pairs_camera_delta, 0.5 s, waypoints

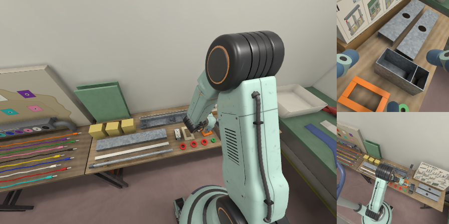R 285 47 734, 68 -1 73, 45 80 -40, 93, tips 0 -55 147, 47 27 147, -47 28 147. Base. Head -12 50. Camera 759, 0 -64 -77

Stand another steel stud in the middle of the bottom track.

position x=+121 y=-18 z=+27 rotation rx=-2.5 ry=-25.4 rz=+26.1 grip=+2 thumb thumb_x=+0 thumb_y=-1 thumb_z=+0 index index_x=+2 index_y=+1 index_z=+0 middle middle_x=-1 middle_y=+1 middle_z=+0 | base forward=+0 left=+0 turn_left=+0.0
